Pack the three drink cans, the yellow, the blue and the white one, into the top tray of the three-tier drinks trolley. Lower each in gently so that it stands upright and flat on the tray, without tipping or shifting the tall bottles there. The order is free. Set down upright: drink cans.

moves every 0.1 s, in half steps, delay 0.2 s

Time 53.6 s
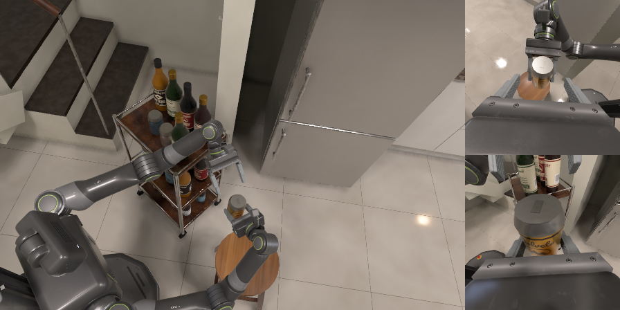C556 R532778377457547577587500549064e520804297 L528754385537564433413500451092e448760404

R497496500
hold
hold
R496496501 L493500501
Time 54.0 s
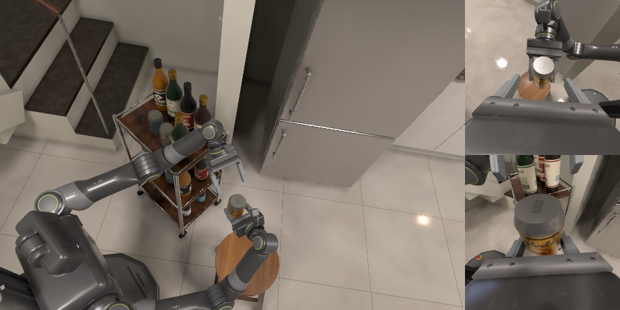C556 R532778377457547577587500549064e520804297 L528754385538564433413500451092e448759404

R494496502 L491500502
L491500502
hold
hold
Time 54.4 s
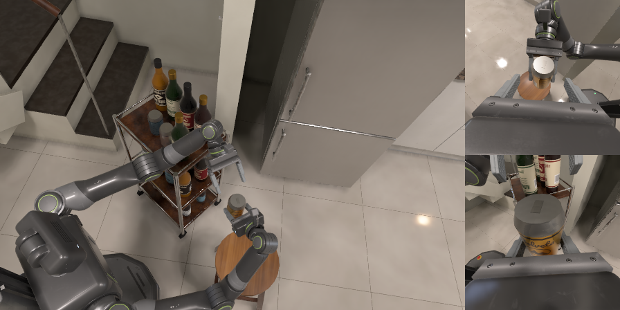C556 R531778378457547577587500549064e520804298 L528754385538564433413500450092e448760405

L496500498
L498504494
L501510486
L507520475
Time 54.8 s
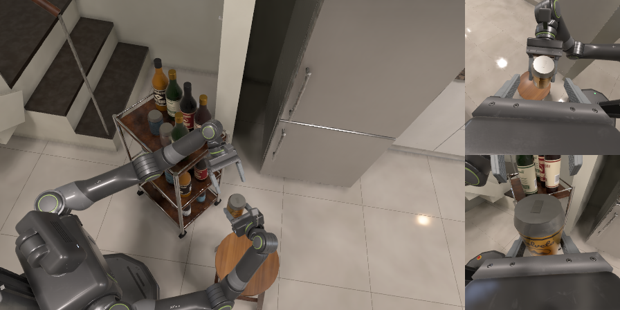C556 R531778378457547577587500549064e520804298 L528754385538564433413500450092e448760405

L512528462500502500490
L515532460
L515532463501500499500
L510528469
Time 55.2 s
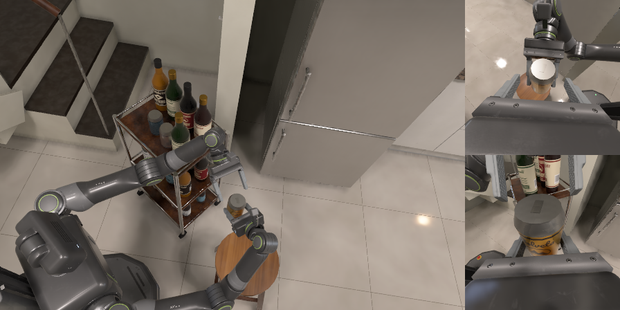C556 R531778378457547577587500549064e520804298 L531760379537564433413500451092e450764402

L507520475
L504514483
L499508490
L497502497
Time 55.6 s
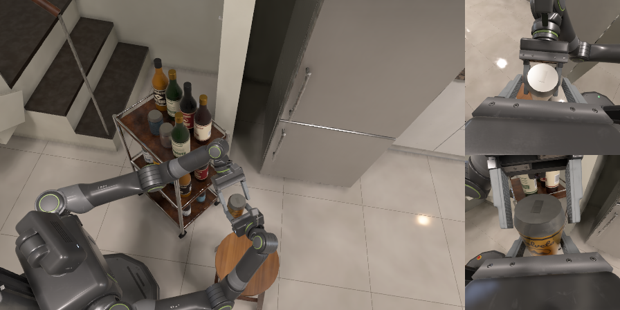C556 R531778378457547577587500549064e520804298 L534765373538565434413500451082e452769398

hold
hold
L494498500500500500476
hold
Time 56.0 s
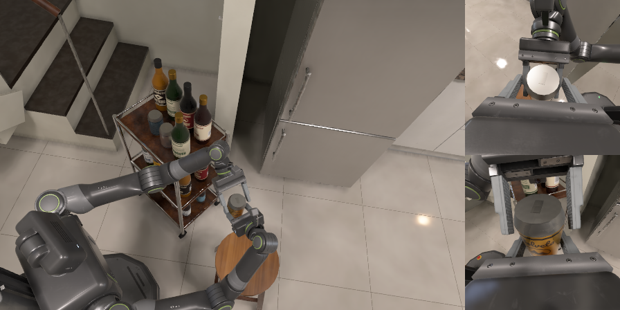C556 R531778378457547577587500549064e520804298 L535766372538565434413500451082e452770397

hold
hold
hold
hold
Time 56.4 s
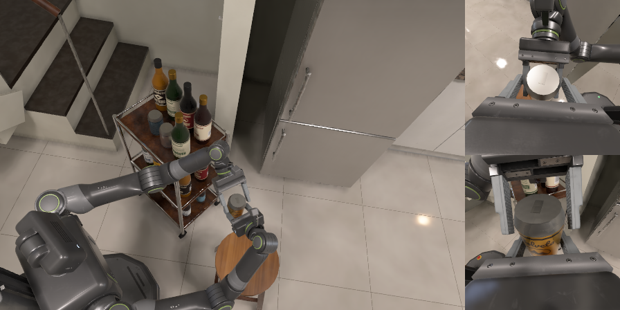C556 R531778378457547577587500549064e520804298 L535766372538565434413500451074e452770397

hold
hold
R497498500500500500524
L494498500500500500490
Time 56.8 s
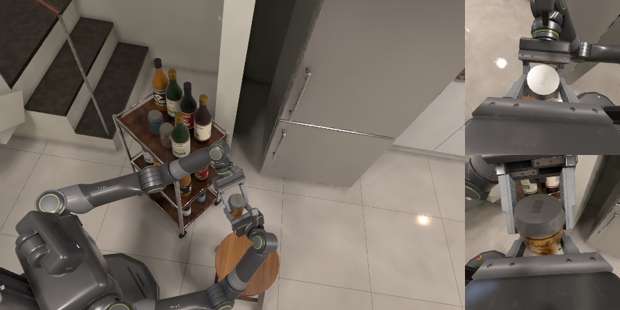C556 R531778378457547577587500549064e520804298 L535766372538565434413500451064e452770397

hold
hold
hold
hold
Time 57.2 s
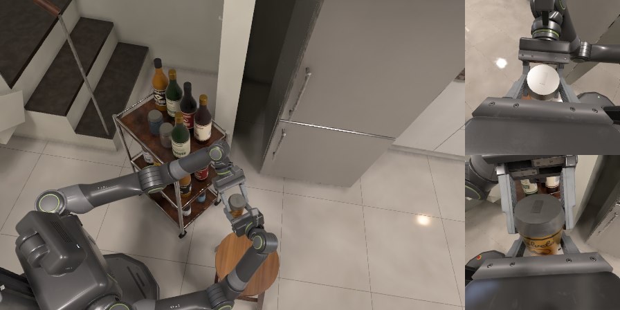C556 R531778378457547577587500549064e520804298 L535766372537565434413500451064e452770397

hold
hold
R499500496 L493494501499500499500
R502504490 L490490509
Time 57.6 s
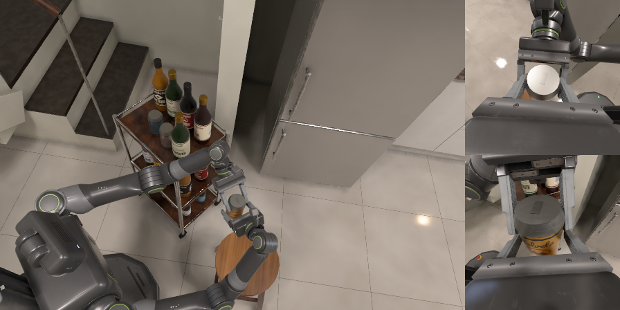C556 R531778378457547577587500549088e520804298 L534767372537565434413500451064e452770397

R508510479 L480484520499498499500
R515518465 L471474531499496499500
R523526450 L460460536496492498500
R532534437 L447444539495488497500
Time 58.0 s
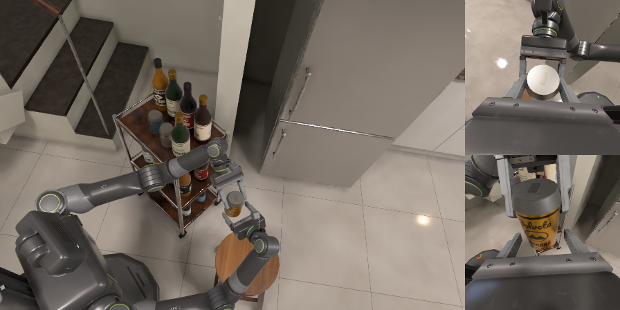C556 R533780374457547577587500549088e520805295 L532764375539564434413500450064e452770399

R534534435500500500522 L435434542493484495500
R530532441 L427430538492480494500
R524526452 L421432538491478492500
R518520460 L417438539491480492500
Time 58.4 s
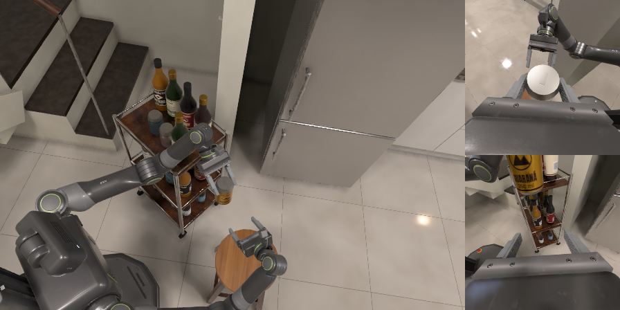C556 R541788361457547577587500549088e521807283 L521752384547560436419500441064e448773408

R512514471 L414444542492482494500
R508510482 L412452546493484495500
R503504492 L411462550496486496500
L409470554496486496500
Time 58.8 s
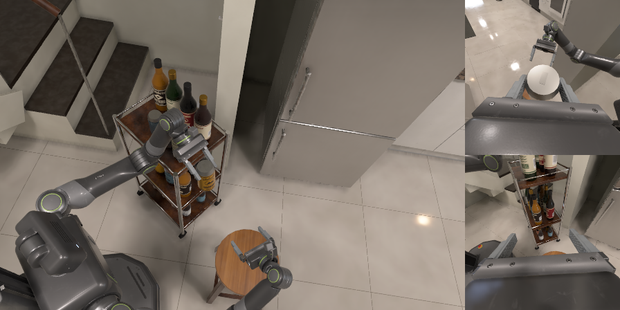C556 R545792353456547577587500549110e521808275 L503740392560554441429500429064e440776421

R497498500 L407478558497488497500
L409488563499490499500
L411496566500490500500
L414504569501490501500
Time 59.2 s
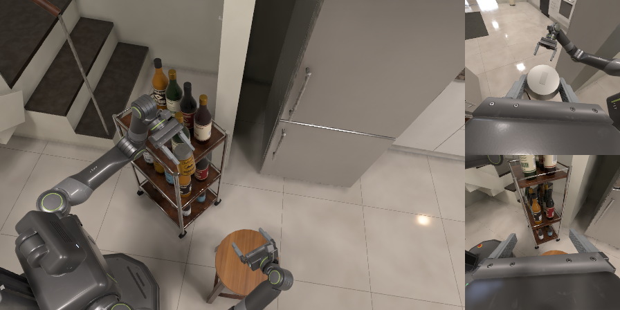C556 R546793352457547577587500549110e521808274 L483735405566552446437500422064e426775436

L415514570501488504500
L418522573502488506500
L422526575505488506500
L426530576505488506500
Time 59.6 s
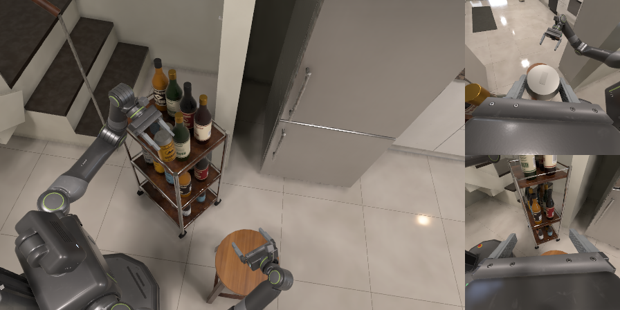C556 R546793352457547577587500549110e521808274 L465737420569554453444500417064e405775448

L427534578504488507500
L429536577505488509500
L429534577505486509500
L430534578505486509500
